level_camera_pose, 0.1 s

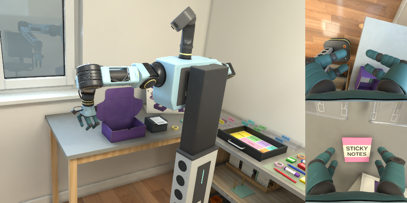R 506 723 1949, 0 100 0, -79 0 -61, 98, tips 18 -56 131, 19 57 131, -19 57 131, -19 -57 131. L -286 611 1261, 0 100 0, -67 0 74, 36, tips 19 26 110, 19 -26 110, -19 -26 110, -19 26 111. Base. Camera 1542, 3 32 95, 100 -9 0
R627681737500600500421500439098t500500500i500500500m500500500r500500500 L429653565500600500433500574036t500500500i500500500m500500500r500500500 B500500500

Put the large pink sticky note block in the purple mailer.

R627685737500600500421500439090t500506500i500496500m500495500r500505500
